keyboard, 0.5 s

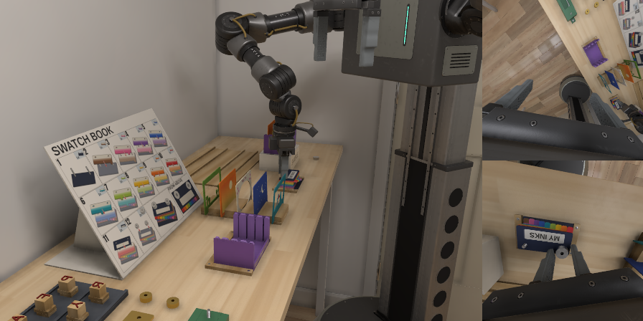R 129 442 1280, 0 100 0, 7 0 -100, 31. L 166 54 746, 0 100 0, -44 0 90, 110. Base. Camera 494, 0 30 95, 100 0 0

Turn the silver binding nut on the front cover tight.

R> q6 x14
